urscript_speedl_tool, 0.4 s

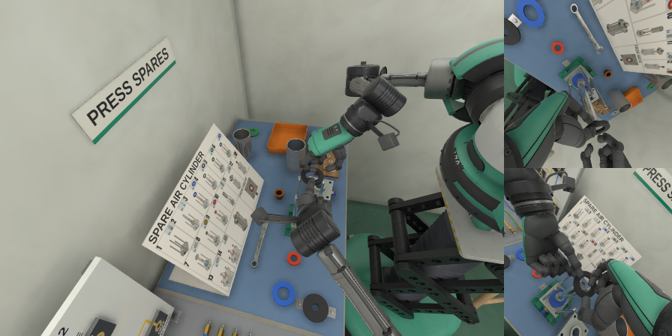R 129 478 404, 1 100 -1, -100 1 0, 11, tips 18 29 106, 17 65 108, 6 43 74, -10 41 65, -22 39 59. L 100 488 370, 26 5 96, 1 -100 5, 0, tips 15 -37 124, 16 -53 125, 6 -45 62, -10 -42 56, -22 -42 51. Base. Camera 729, -7 74 67, 100 10 0

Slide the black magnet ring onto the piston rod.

speedl(in_tool([-0.070, -0.011, -0.066, 0.00, 0.00, 0.00]), a=5) # right
rq_move(223) # right
set_thumb([0.000, -0.003, 0.000]) # right
set_index([0.000, 0.003, 0.000]) # right
set_middle([0.000, 0.000, 0.000]) # right
set_ring([0.000, 0.000, 0.000]) # right
set_little([0.000, 0.000, 0.000]) # right
speedl(in_tool([0.001, -0.043, 0.000, 0.00, 0.00, 0.00]), a=5) # left
rq_move(254) # left
set_thumb([0.000, 0.000, 0.000]) # left
set_index([0.000, 0.000, 0.000]) # left
set_middle([0.000, 0.000, 0.000]) # left
set_ring([0.000, 0.000, 0.000]) # left
set_little([0.000, 0.000, 0.000]) # left
set_base([0.000, 0.000, 0.000])
